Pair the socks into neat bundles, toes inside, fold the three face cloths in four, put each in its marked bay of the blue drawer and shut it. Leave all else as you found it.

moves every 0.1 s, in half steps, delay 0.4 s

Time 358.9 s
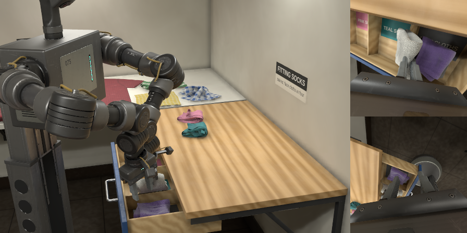C522 R470677528506598520430518431050e439584466 L471705587500592539522538410009e490599600

L509534451480502496500e497536508
L510536457482500495500e497544513
L507532470485500496500e499540512
L503520483e500526509
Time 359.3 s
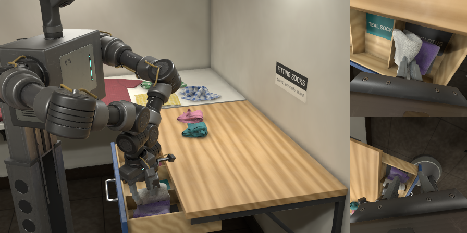C522 R470677528506598520430518431050e439584466 L473709576502595530521529407009e488604599

L501510493
L499504498497500499500
L500500500
hold
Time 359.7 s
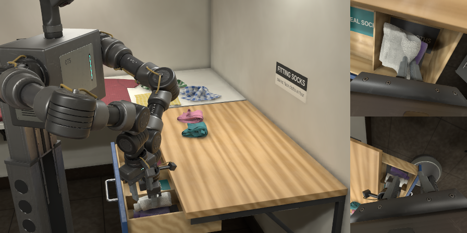C522 R470677528506598520430518431050e439584466 L475716570504598521522520404009e487611601

hold
hold
L502500495493502499515
L503502487486502498528e517506521
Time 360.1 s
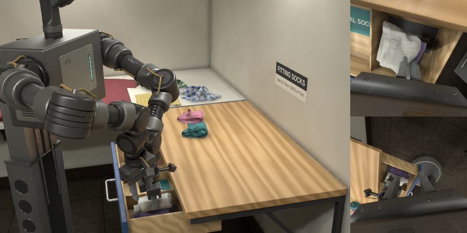C522 R470677528506598520430518431050e439584466 L475716570504598520522519404009e487612601

L504502485482502495500e521510530
L502502486482502495530e519514531
L502500486482502495500
L502500486483502497500
L502500490488500499500
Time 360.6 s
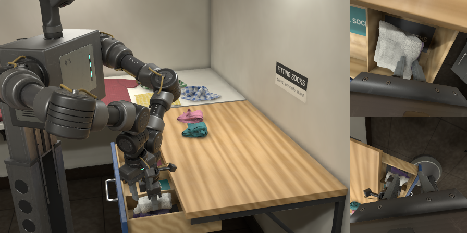C522 R469677528506598520430518431050e439584466 L475716568506599513521511403035e490613605

hold
hold
hold
hold
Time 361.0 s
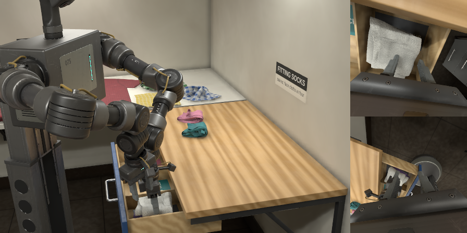C522 R470677528506598520430518431050e439584466 L476716565508600502520500402050e493614609

L500488500
L501470502
L501440502
L501416506500500500508
L504408522502500499500
L510416547504500500515e530430525
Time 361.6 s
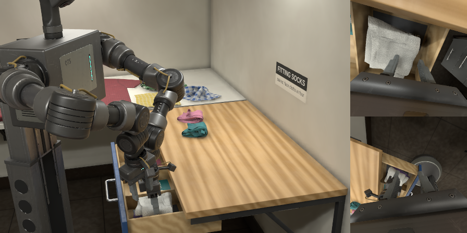C522 R470677528506598520430518431050e439584466 L476715565508600502520500402050e494613610

L515430566e535428539
L525440577503500501508e535416545
L539456579503504501500e536432560
L556466573504510500507e534450568
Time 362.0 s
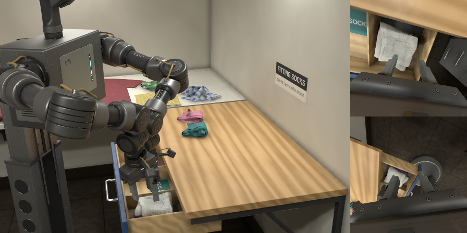C522 R469677528506598520430519431050e439584466 L476699568509600502520500402064e499600613

L568476567502516499500e535464581
L576486563501522497506
L582488558498522496500
L585492554498522496505
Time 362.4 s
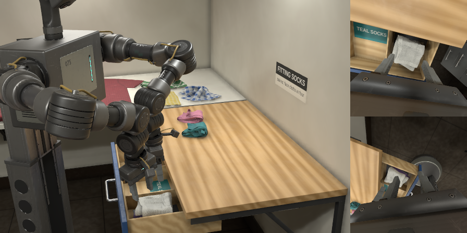C522 R469677528506598520430518431050e439584466 L482688583509600504518502402079e507586625

L587492551498520496500
L587494551498518496505
L587494546498518496500
L587494546498518496504
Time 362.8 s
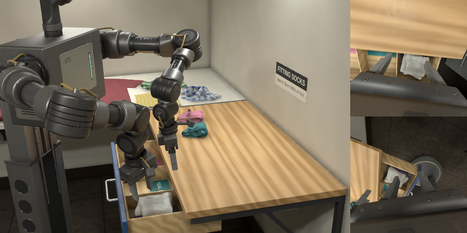C522 R470677528506598520430518431050e439584466 L498684595511599502504501400091e512582642

L589494545498516496500
L588496543498516496504e500486549
L590498543500516496500e499494543
L591498540500516496504e500514545
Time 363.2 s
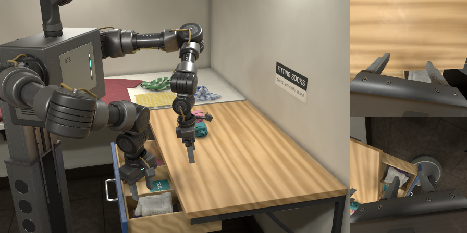C522 R470677528506598520430518431050e439584466 L516683605513599499491500400100e514580657

L594496541498514496500
L587500540499512498500
L566500530499510498500
L544500516499508498500
